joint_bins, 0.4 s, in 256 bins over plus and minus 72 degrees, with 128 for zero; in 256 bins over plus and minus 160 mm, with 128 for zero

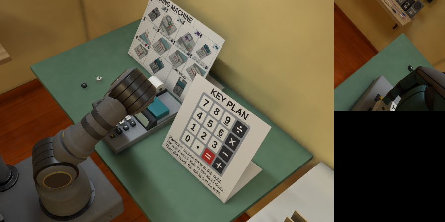R joints 22 48 52 129 -5 6 -69, 312 255 67, 0 0 -100, 0 100 0, 6, tips 13 26 104, 14 51 105, 6 37 53. Torso joints 586. Base. Camera -51 -571 1101, 41 52 -75, 79 -61 1

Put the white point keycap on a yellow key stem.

127 131 125 129 128 120 128 0 129 128 128 128 128 128 128 129 127 128 128 128 128
